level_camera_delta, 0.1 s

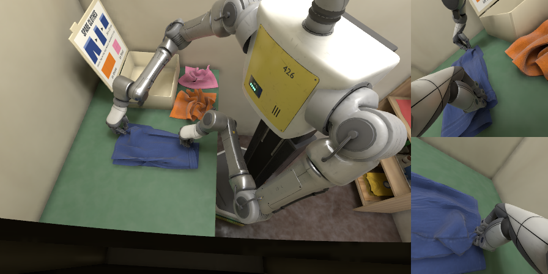R -370 850 515, 0 100 0, -55 0 -84, 0, tips 17 40 135, 25 54 136, 7 53 136, -11 51 132. L -50 850 467, 0 100 -1, 100 0 -6, 0, tips 17 -43 135, 26 -54 136, 6 -53 136, -11 -52 131. Base. Camera 1654, 3 87 50, 100 -3 0

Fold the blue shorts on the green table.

R499498501500500500501t505536483i495480490m498490494r500500500 L502498499t505465482i494520490m499511494r500500500 B500500500
